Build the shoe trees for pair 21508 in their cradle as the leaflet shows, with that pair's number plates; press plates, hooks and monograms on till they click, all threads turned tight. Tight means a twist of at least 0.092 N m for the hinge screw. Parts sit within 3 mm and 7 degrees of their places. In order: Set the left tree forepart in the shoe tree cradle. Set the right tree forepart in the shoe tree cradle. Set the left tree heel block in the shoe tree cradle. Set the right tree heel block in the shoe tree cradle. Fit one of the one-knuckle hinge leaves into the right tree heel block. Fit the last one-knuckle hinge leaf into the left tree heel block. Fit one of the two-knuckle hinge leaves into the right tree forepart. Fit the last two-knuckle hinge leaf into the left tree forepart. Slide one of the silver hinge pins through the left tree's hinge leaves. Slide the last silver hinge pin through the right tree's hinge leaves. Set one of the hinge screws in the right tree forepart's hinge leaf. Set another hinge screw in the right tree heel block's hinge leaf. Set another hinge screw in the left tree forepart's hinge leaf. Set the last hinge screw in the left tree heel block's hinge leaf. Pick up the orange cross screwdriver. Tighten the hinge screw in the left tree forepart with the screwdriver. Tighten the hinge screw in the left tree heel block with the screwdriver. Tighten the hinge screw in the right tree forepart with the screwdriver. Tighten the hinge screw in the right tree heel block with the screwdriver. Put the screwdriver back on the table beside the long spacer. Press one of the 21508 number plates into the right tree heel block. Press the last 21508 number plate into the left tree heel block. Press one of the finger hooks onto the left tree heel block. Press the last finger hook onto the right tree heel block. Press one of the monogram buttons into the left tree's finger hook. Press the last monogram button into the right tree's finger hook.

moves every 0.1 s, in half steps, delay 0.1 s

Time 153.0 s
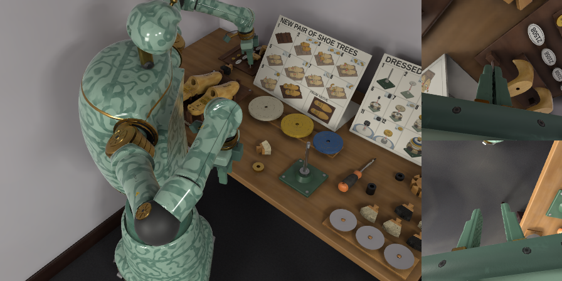C545 R498719433500600499533500594030e464681372 L525772637513599498511501599002e449694641

L500510500
L499508501
hold
L499500499
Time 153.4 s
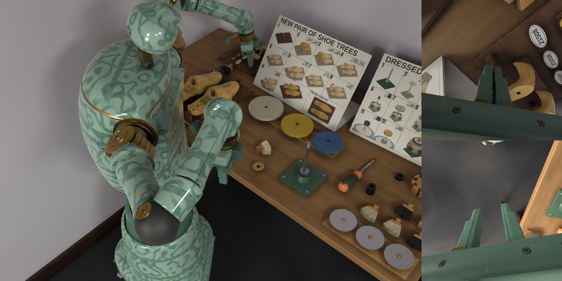C545 R498719433500600499533500594030e464681372 L525774637513599498511501599002e450695641

hold
L500498500500500500513
hold
hold
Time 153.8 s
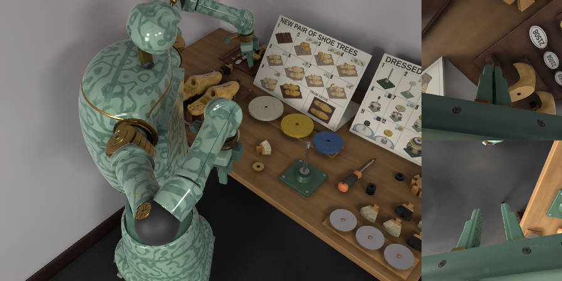C545 R498719433500600499533500594030e464681372 L525774637513599498511501599007e450695641

hold
hold
hold
hold
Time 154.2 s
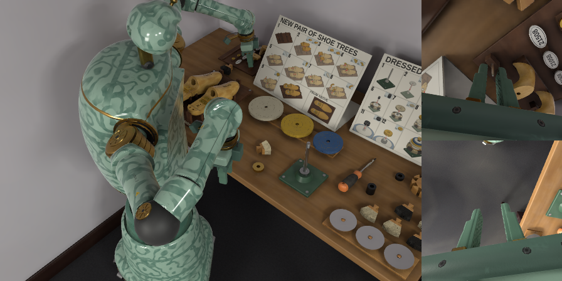C545 R498719433500600499533500594030e464681372 L525774637513599498511501599015e450695641

L499500499499500490500
L497498500497500476500
L497498503496500466500e445492496
L497498503496500463500
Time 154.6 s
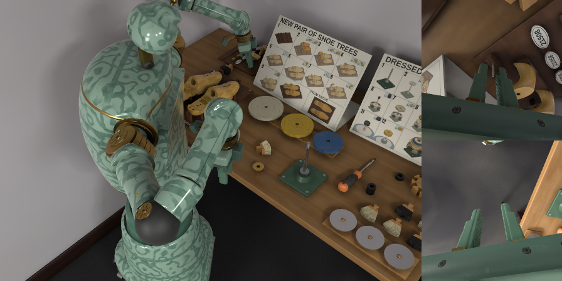C545 R498719433500600499533500594030e464681372 L525774637524597497511501599015e447693641

L497498500498500462500
L496498501498500462500
L496496501496500460500
L496498501496500460500
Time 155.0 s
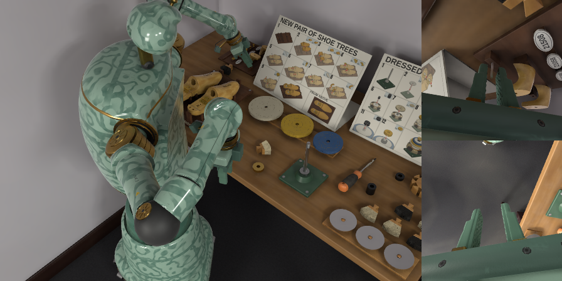C545 R498719433500600499533500594030e464681372 L524774637549587494511500599015e435692639

L497498503496500463500e455520489
L497498500496502469500
L497500500497502479500
hold
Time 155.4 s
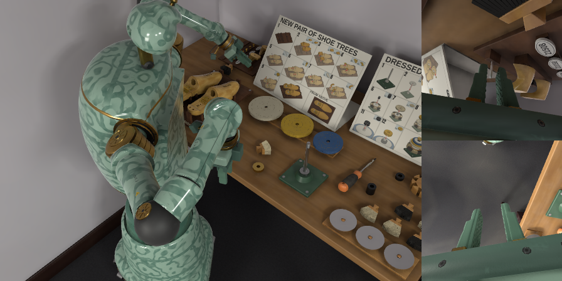C545 R498719433500600499533500594030e464681372 L524774637569572491512501599015e426696637

hold
hold
L499500499501498501500
L499502499
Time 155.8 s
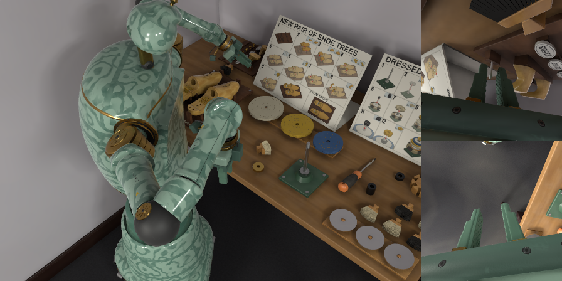C545 R498719433500600499533500594030e464681372 L524774637570571491512501599015e424697636

hold
hold
hold
L499500499500500500485
hold
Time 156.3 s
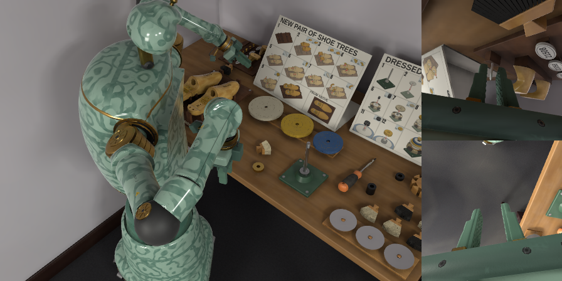C545 R498719433500600499533500594030e464681372 L523775637570571492511500599015e425696637

hold
hold
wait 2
L499466501
L499434501
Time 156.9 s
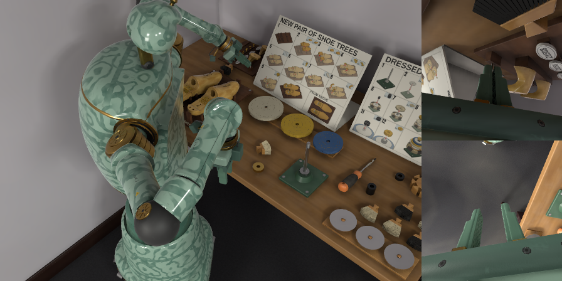C545 R498719433500600499533501594030e464681372 L523774637570571492511500599002e425696637

L500414500e468482486
L501412499e471484486
L501416499e475484488
L500428500
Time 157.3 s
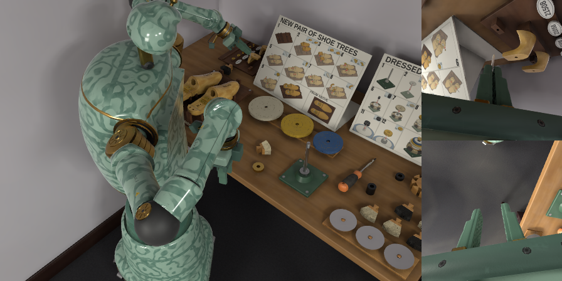C545 R498719433500600499533501594030e464681372 L523756637570571493511500599002e419692634

L500456500
hold
L501498499
hold
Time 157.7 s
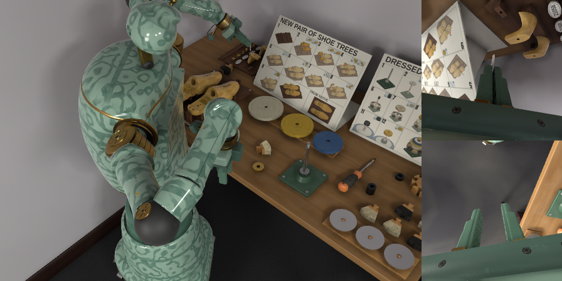C545 R498719433500600499533501594030e464681372 L523749637570571492511500599002e417689633

hold
hold
B498497500
B494491500
B489484500
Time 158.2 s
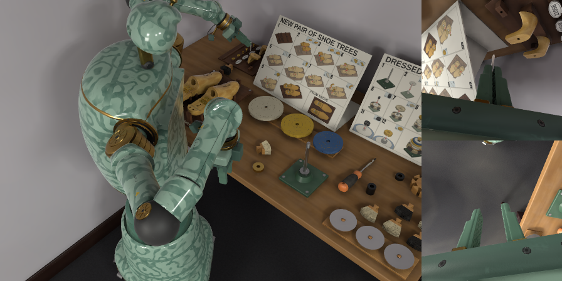C545 R498719433500600499533501594030e463681372 L524749637570571492511500599002e416689632

B484477500
B481472500
B478467500
B475463499
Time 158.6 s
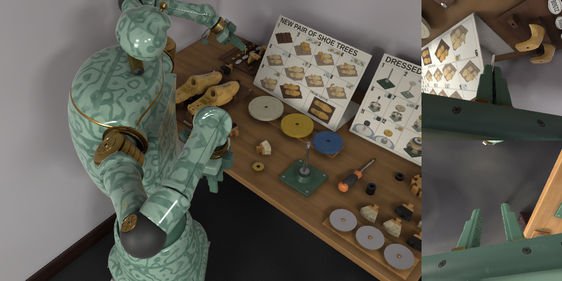C545 R490719425500600499533501594030e456681364 L516749629570571492511500599002e409689624

B472460499
B472459500
B472458500
B472460500
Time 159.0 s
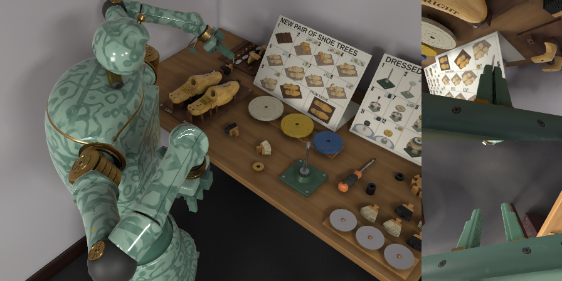C545 R477719410500600499533500594030e443681349 L503749614570571492511500599002e396689609

L500500500 B473462500
B476465500
B479468500
B482474499
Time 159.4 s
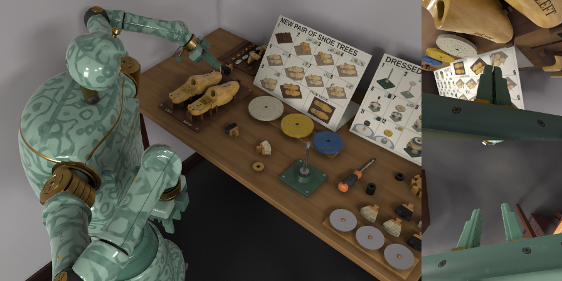C545 R464719395500600499533500594030e430681334 L490749599570571492511500599002e383689595

B486480499
B491487500
B496493500
hold
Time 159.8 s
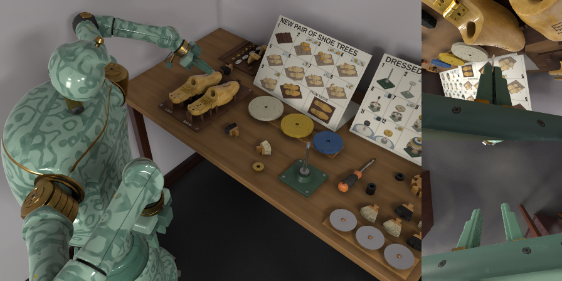C545 R457719387501600500533500594030e423681326 L483749591570571492511500599002e376689587

hold
hold
hold
hold
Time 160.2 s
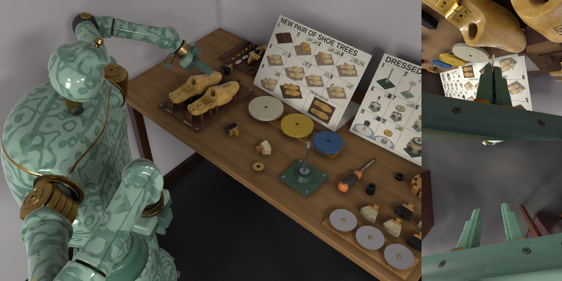C545 R457719386500600499533501594030e422681325 L483749590570571492511500599002e376689586

hold
hold
hold
L497498500497492506500
L494496500492482512500
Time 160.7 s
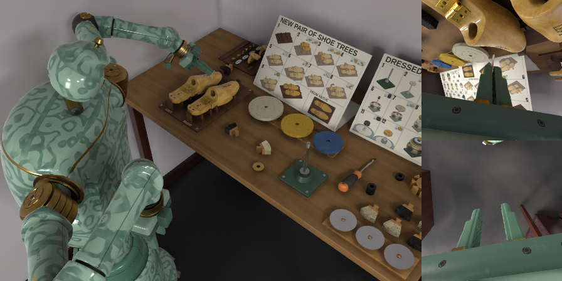C545 R457719386500600499533500594030e422681325 L483749590570571492511500599002e376689586

L489498497486468521500
L485502498482456527500
L482504498480450532500e537448499
L480504496477446534500e541456501
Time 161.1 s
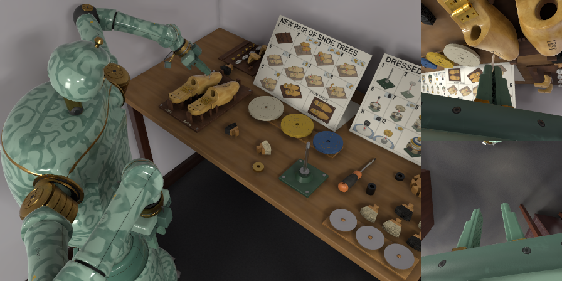C545 R457719386500600499533501594030e422681325 L481749590560580500489509599002e381679586

L478504496474444534500e542462502
L476506495473444533500e544466501
L478508493470444530500e541476501
L481510491468444527500e534484502
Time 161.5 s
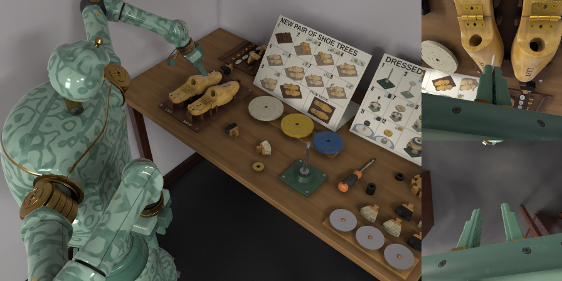C545 R457719387500600499533501594030e422680325 L476750590538593505448517584002e389671586

L482510489464444520500
L484514488460444512500
L485516489459444508500
L486518488457444506500
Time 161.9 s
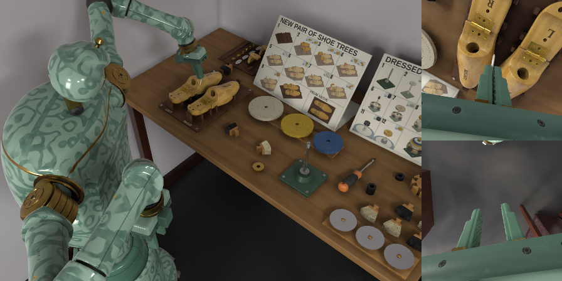C545 R457719386500600499533500594030e422681325 L473752587524597492417524550002e395669586

L488518487457446506500
L489516488457446504500
L491514490457444501500e480520505
L490514492459444499500e464536505
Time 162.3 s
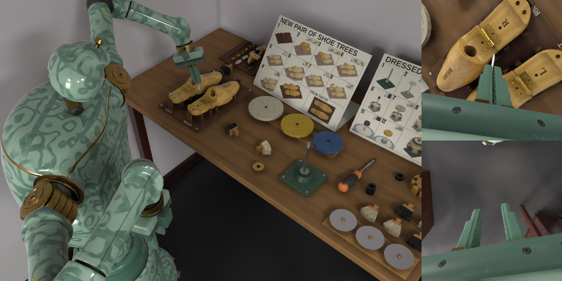C545 R457719386500600499533500594030e422681325 L470756585527592473404529504002e394670587

L492516494461446492500e446552503
L493516493462446485500e432564497
L495514494465448483500e427572491
L494516497471452483500e426574484
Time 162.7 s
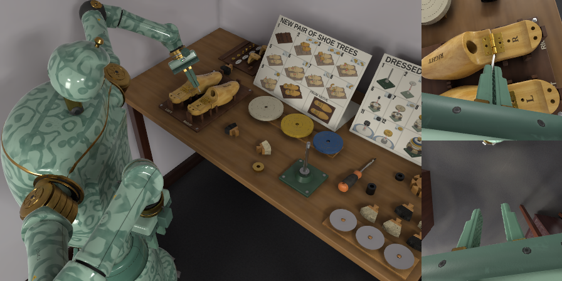C545 R457719387500600499533500594030e422681325 L469759583545580461414527457002e383680587

L496526498479464486500e447568486
L497532500488480492500e471554492
L500522500494492497500e489530497
L500508500e496510498
